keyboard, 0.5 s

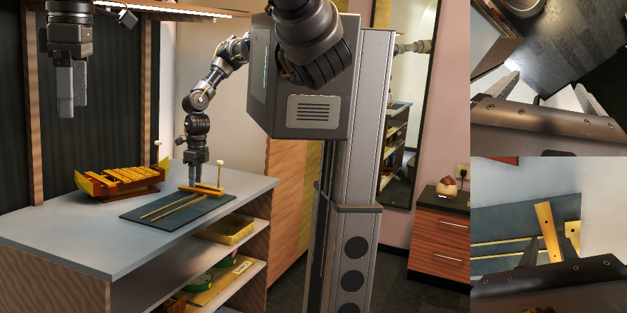R -117 529 1728, 0 100 0, 40 0 92, 39. L -247 121 776, 0 100 0, 13 0 -99, 110. Base. Camera 588, 1 24 97, 100 -5 0

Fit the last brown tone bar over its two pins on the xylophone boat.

R> a1 f18 w1 x1
